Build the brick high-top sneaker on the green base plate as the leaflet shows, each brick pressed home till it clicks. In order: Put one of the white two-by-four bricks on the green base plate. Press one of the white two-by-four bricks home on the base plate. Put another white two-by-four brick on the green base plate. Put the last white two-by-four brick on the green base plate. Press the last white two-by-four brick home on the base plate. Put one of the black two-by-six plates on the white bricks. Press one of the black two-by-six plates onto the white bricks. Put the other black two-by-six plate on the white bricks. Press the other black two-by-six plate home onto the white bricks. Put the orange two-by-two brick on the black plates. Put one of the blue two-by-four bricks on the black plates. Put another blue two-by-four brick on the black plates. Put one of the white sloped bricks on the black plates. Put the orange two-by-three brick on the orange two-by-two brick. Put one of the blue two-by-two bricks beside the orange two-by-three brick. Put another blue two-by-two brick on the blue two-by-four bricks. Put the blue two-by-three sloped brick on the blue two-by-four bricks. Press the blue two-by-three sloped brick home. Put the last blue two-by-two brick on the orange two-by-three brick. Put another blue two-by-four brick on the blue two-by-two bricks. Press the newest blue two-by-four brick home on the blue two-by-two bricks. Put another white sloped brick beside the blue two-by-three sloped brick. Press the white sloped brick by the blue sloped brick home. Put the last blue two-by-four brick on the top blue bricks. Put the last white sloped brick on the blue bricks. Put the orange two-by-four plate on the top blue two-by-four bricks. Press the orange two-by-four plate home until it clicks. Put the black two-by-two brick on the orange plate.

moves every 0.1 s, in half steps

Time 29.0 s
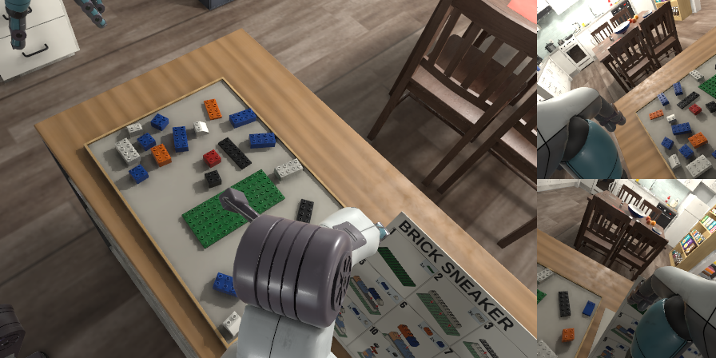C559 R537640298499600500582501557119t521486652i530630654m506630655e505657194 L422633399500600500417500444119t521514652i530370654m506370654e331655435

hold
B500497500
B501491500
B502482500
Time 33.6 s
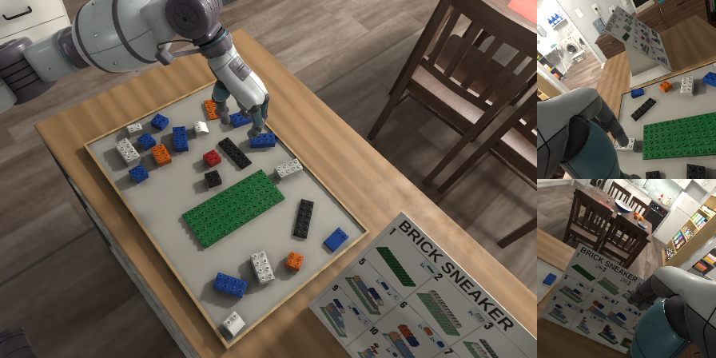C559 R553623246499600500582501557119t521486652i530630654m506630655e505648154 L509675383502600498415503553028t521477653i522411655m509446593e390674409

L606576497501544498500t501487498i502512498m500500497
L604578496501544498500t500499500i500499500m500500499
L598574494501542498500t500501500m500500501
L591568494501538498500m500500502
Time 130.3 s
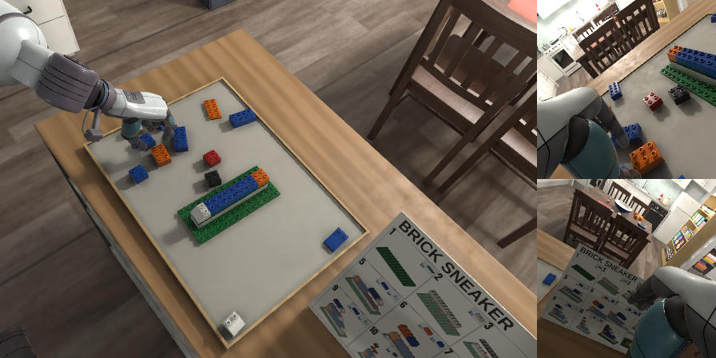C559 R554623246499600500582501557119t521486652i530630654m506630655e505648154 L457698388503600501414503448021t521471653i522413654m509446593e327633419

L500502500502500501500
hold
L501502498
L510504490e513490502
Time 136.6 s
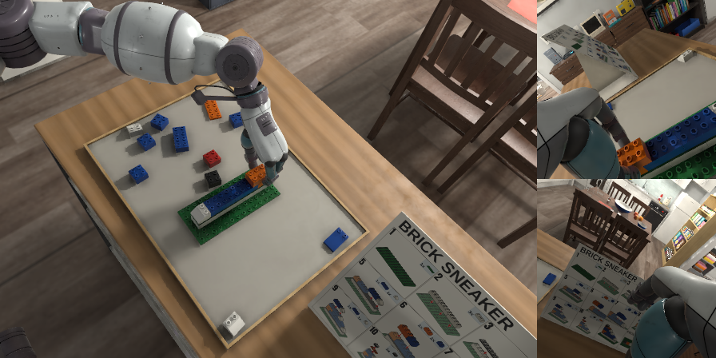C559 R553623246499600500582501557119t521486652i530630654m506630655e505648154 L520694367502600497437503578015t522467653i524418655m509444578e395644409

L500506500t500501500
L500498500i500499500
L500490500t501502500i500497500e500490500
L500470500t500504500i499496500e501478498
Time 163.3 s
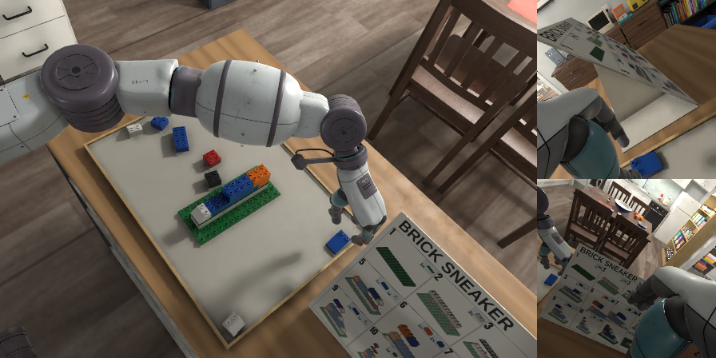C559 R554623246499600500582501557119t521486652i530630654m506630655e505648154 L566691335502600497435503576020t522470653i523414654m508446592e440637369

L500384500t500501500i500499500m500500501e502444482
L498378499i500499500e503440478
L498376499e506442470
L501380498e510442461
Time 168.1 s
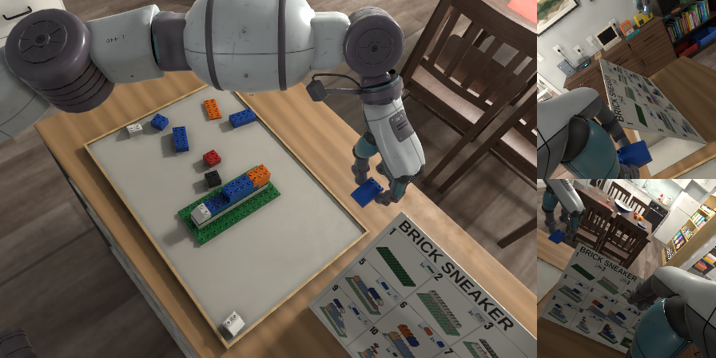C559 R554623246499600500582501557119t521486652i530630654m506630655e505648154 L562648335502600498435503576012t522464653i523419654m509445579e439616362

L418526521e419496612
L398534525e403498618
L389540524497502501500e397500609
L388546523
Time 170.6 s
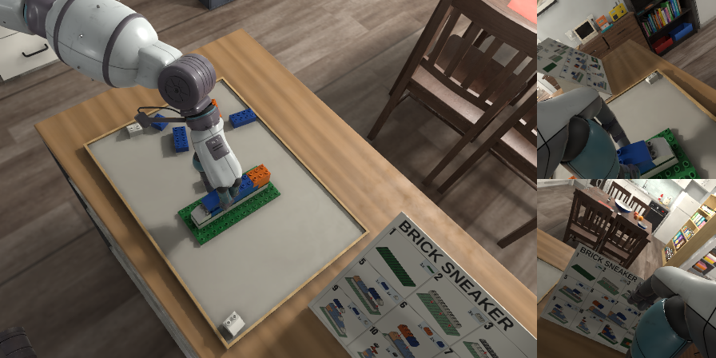C559 R554623246499600500582501557119t521486652i530630654m506630655e505648154 L496692351502600497437503578012t522464653i523419654m509445579e377629414

hold
hold
L500504500
L500508500
hold
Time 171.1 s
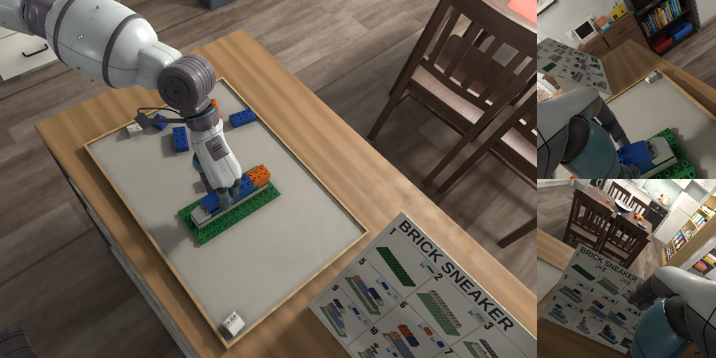C559 R554623246499600500582501557119t521486652i530630654m506630655e505648154 L496693350502600498437503578012t522464653i523419654m509445579e377629414

hold
L500500500
L502498501
L507496500500498500500
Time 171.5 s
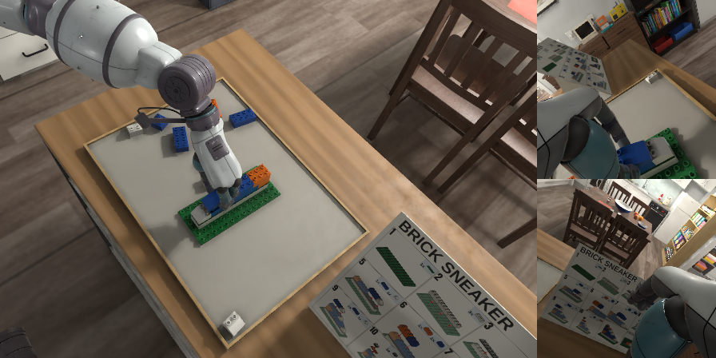C559 R554623246499600500582501557119t521486652i530630654m506630655e505648154 L496692351502600498437503577012t522464653i523419654m509445579e377629414

L510498500
L508502498
L503508499
L500506500498496499500
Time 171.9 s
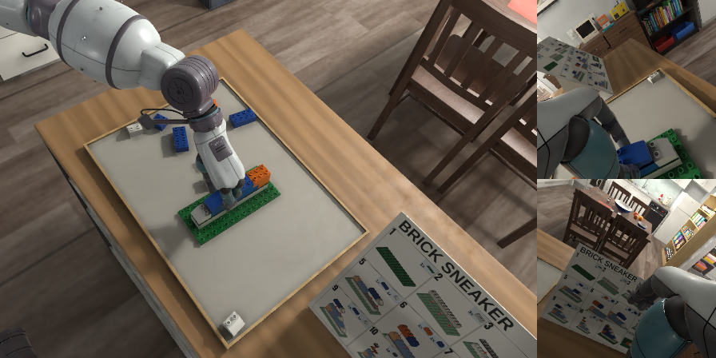C559 R554623246499600500582501557119t521486652i530630654m506630655e505648154 L498693350502600498436503577012t522464653i523419654m509445579e378629414

L500504500
L499504502500502500500
L499506502500508500500
L499510502500504500500
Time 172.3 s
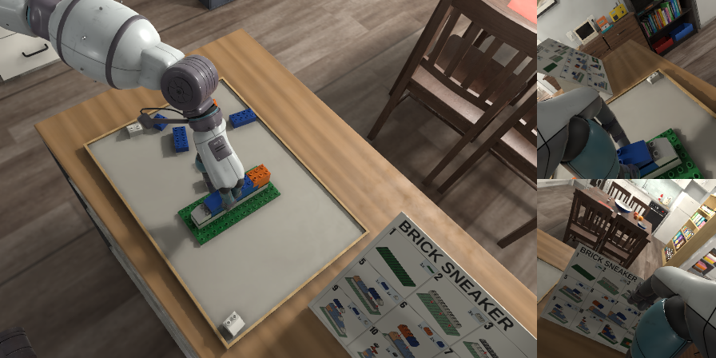C559 R554623246499600500582501557119t521486652i530630654m506630655e505648154 L498693350503600497438504578012t522464653i523419654m509445579e378630414

L500516500500498500500
L500522500
L500526500499498502500e503504499
L502528501t502477492m500499499
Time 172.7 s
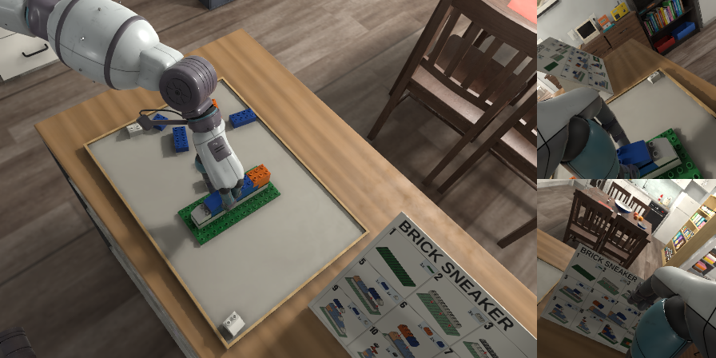C559 R553622246499600500582501557119t521486652i530630654m506630655e505648154 L498693350503600497436504577012t521464653i523419654m509445579e378630414

hold
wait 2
L500520500t502482496i503518495
L500514500t501494499i501506499
L500510500t500501500i500499500
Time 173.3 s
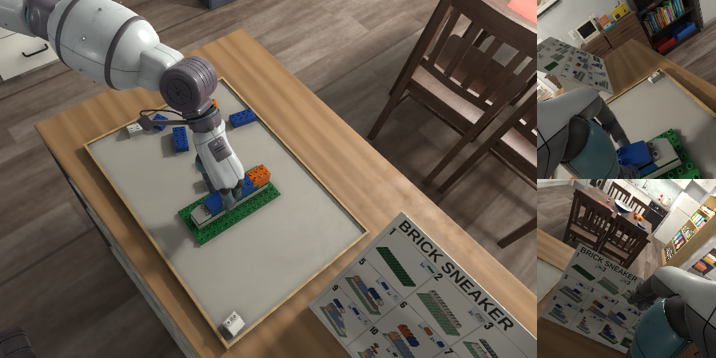C559 R553623246499600500582501557119t521486652i530630654m506630655e505648154 L498693350503600497436504577013t521465652i523419654m509444579e378630414

L500508500
L500504500i500499500
L500494500t500501500
L500470500t500502500i499498500
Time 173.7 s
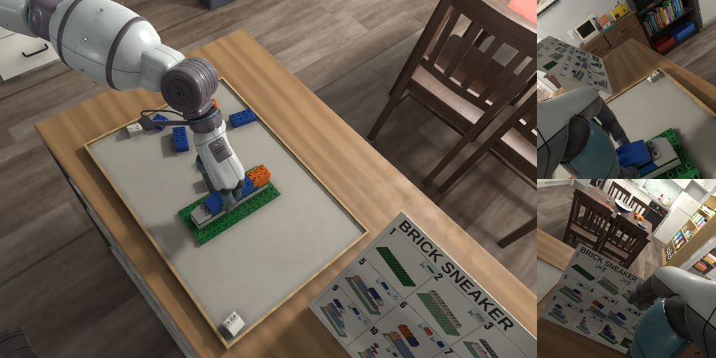C559 R554623246499600500582501557119t521486652i530630654m506630655e505648154 L498693350502600497436504577016t521467652i523417655m509444579e378630414

L502452497e502472494
L519464479i500498500
L535488463t501501500m500501505
L528508470t501502501i500498500m500500507
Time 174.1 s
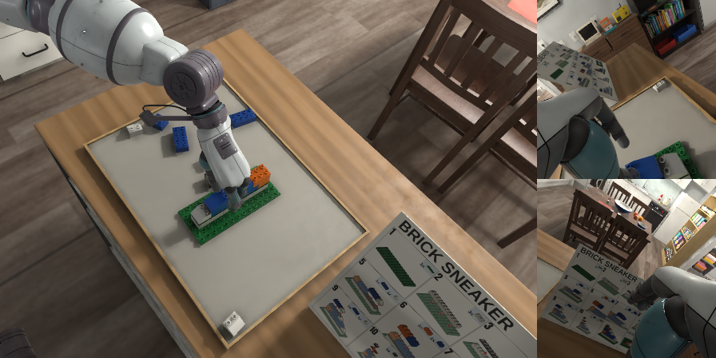C559 R553623246499600500582501557119t521486652i530630654m506630655e505647154 L501686346502600497436504577019t521469652i523415655m509444579e382626412

L512512489m500500507
L500516500t500502501m500500507
L496516502m500500504
L497524501
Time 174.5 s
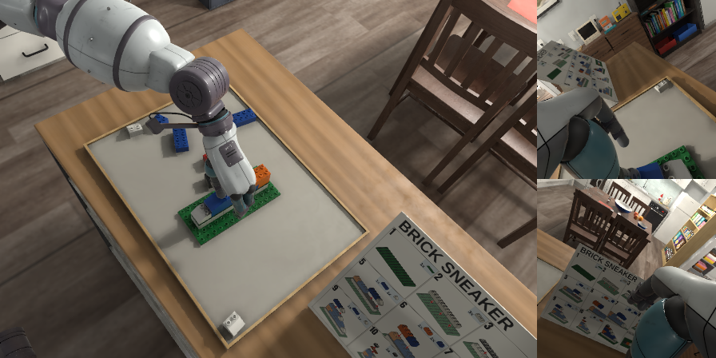C559 R553623246499600500582501557119t521486652i530630654m506630655e505647154 L502688345502600497436503577019t521468653i523413655m509445589e384627411

L502532501t501504501m500500502e499506502
L503538499e502510501
L503544499t502505501
L501546503t502505501m500501502
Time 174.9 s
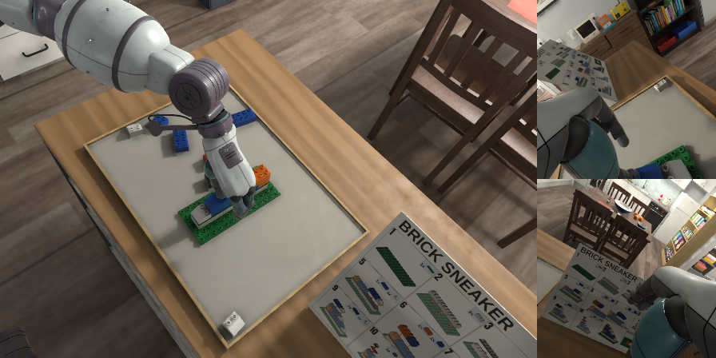C559 R553622246499600500582501557119t521486652i530630654m506630655e505648154 L502688344502600499436502577020t520469652i523413655m509445590e385625410

L497544508
L498544506t503505502
L503542502t503507502
L503532499t503508503
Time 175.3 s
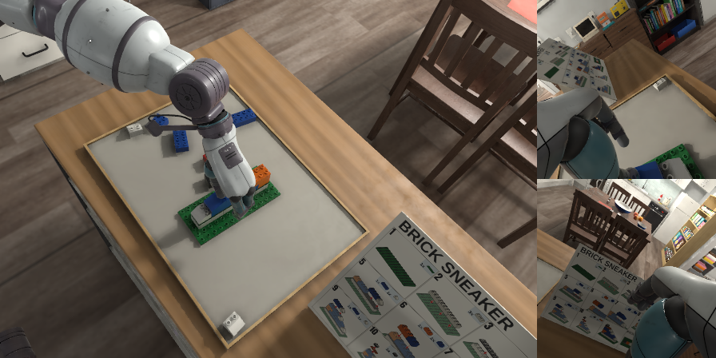C559 R553622246499600500582501557119t521486652i530630654m506630655e505648154 L502688345501600500436501577018t520468652i523413655m509446592e385625410

L501522503
L499510504t504507503
L500498507t504510502i500498500
L500484517i499498500e487502505
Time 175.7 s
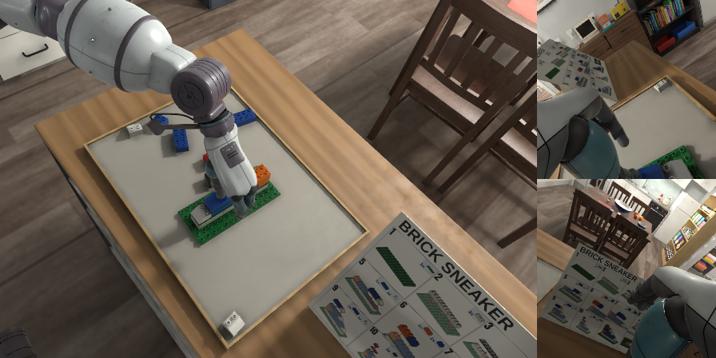C559 R554623246499600500582501557119t521486652i530630654m506630655e505648154 L503688345501600499436502577023t523473654i523413655m509446592e385626411

L502472528t501507500m500500501e485494504
L503478521t499501499
L501490506t498496499
Lt498495499
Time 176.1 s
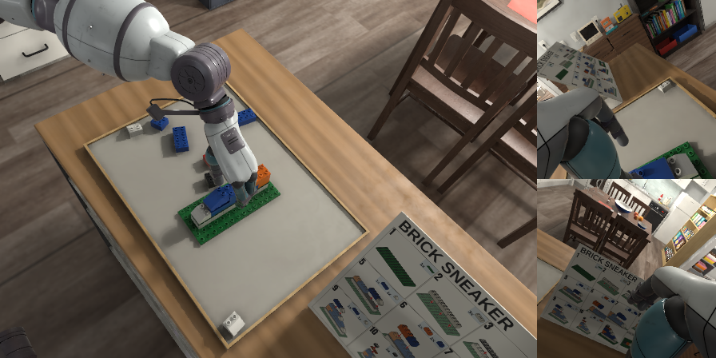C559 R553623246499600500582501557119t521486652i530630654m506630655e505648154 L503684349502600497436504577029t523478654i522411655m509446593e383625411

Lt498496499
L501502498i500501500
L499510484t499498500i500502500
L498520472t500491499i501509499m500500498
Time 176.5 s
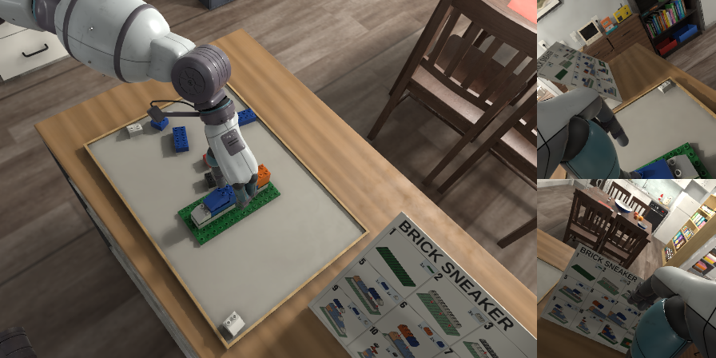C559 R554623246499600500582501557119t521486652i530630654m506630655e505648154 L503685347502600497436504577024t521474653i522412655m509446593e383625411

L499520477t500498500i500501500m500499500
L500516493t501494499i501506499m500500499
L500516500t500503501i500496501m500500501
L499520502
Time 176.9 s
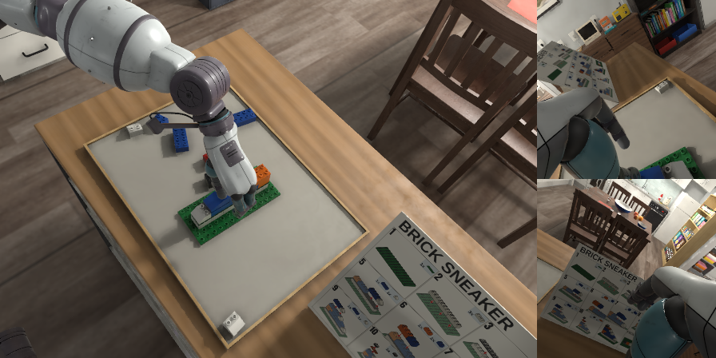C559 R554623246499600500582501557119t521486652i530630654m506630655e505648154 L503687345502600497436503577016t521467652i523417654m509446592e384626411

L500524500t500505501
L500530500t500507501i499499500
L501534503
L501538503t501508502e501514503
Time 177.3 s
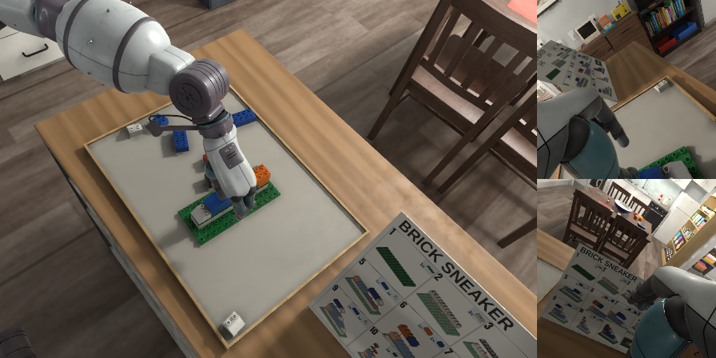C559 R553623246499600500582501557119t521486652i530630654m506630655e505648154 L503688344502600498436503577017t520467652i522413655m509446592e384627411

L502544501t502509502e501514503
L502548501t502510503
L501548506t502510503
L498548511t503511503
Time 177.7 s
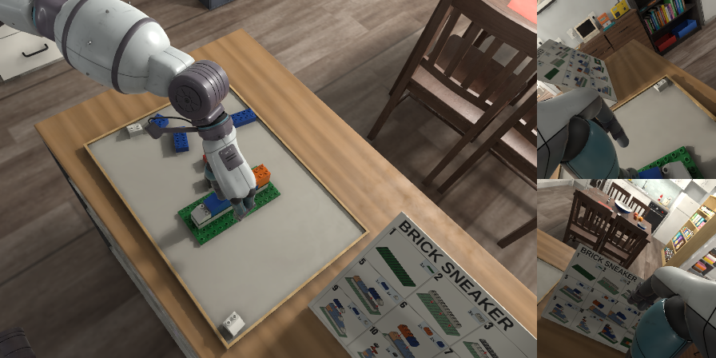C559 R553622245499600500582500557119t521486652i530630654m506630655e505648154 L503688344502600500436501577018t520468652i522413655m509446592e385625410

L499548509
L504546505t504513503
L504536505t504515503
L501524506t504515503
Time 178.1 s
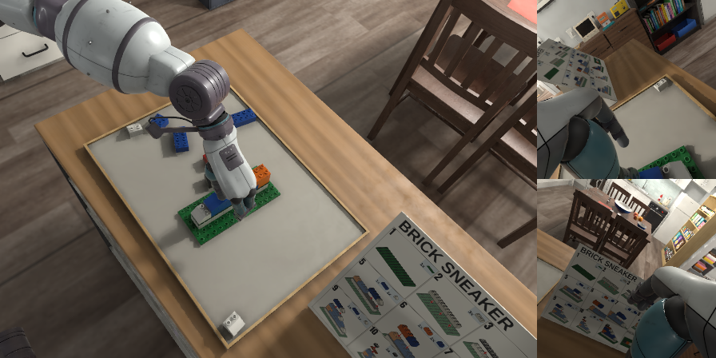C559 R553622245499600500582501557119t521486652i530630654m506630655e505648154 L503688344502600500436501577018t520468653i522413655m509446592e385625410

L500510507t504515502
L499498509t504515502i500499500
L501476520t501505500i500498500e491498503
L502466526t499500499e489490502
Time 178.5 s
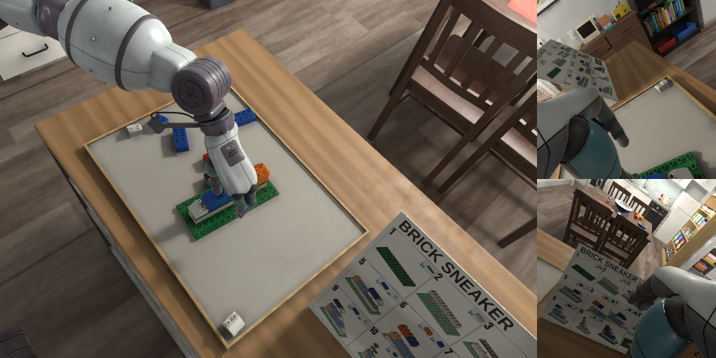C559 R554623246499600500582501557119t521486652i530630654m506630655e505648154 L503687346502600498436503577032t525482655i522412655m509446592e384626411

L502474518t498495499e494494501
Lt498493499
L502502501t498494499
hold
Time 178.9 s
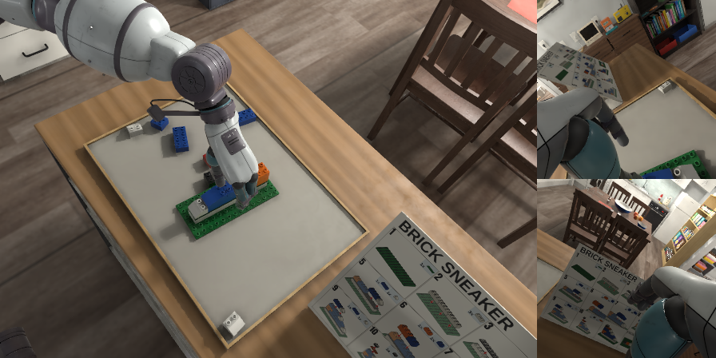C559 R554623246499600500582501557119t521486652i530630654m506630655e505647154 L503684348502600497436504577026t522475654i522411655m509446592e383625411

hold
hold
L490498515500508500500
L477498533500518500500
